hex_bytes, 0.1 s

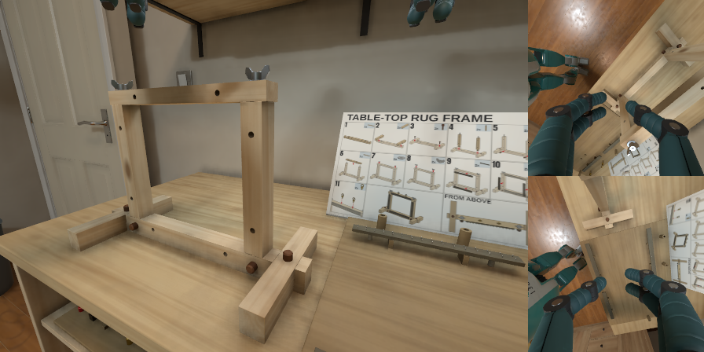R 160 -106 263, 0 100 1, 61 -1 79, 26, tips 0 -22 145, 12 20 146, -12 21 146. L -136 -108 271, -1 100 -1, -20 0 98, 26, tips 0 22 145, 12 -21 146, -12 -21 146. Base. Head 0 15. Camera 266, 0 27 96, 100 0 0

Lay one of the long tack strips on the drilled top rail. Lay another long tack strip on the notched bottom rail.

800800800800800800CAF800800800800800800800800800800800800800800800CA78008008008008008008008008007D177382A800800
